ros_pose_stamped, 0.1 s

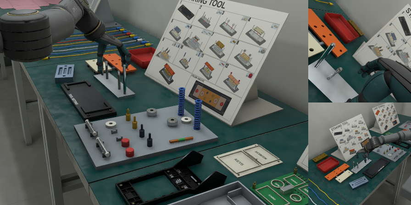R 540 121 68, 0 0 -100, 100 3 0, 67, tips 13 0 105, 18 79 106, 3 80 105. Base. Camera 176 -867 434, 41 81 -42, 89 -45 1
pose: {position: {x: 0.5403, y: 0.1210, z: 0.0676}, orientation: {x: 0.695, y: 0.719, z: -0.001, w: 0.002}}
gripper: {position: 0.0669}
thumb: {thumb_x: 0.0128, thumb_y: -0.0002, thumb_z: 0.1050}
index: {index_x: 0.0177, index_y: 0.0786, index_z: 0.1057}
middle: {middle_x: 0.0035, middle_y: 0.0799, middle_z: 0.1053}
base: {forward: 0.0000, left: 0.0000, turn_left: 0.000}

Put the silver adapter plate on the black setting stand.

pose: {position: {x: 0.5402, y: 0.1208, z: 0.0382}, orientation: {x: 0.695, y: 0.719, z: 0.000, w: 0.003}}
gripper: {position: 0.0478}
thumb: {thumb_x: 0.0133, thumb_y: 0.0199, thumb_z: 0.1045}
index: {index_x: 0.0172, index_y: 0.0666, index_z: 0.1062}
middle: {middle_x: 0.0035, middle_y: 0.0730, middle_z: 0.1053}
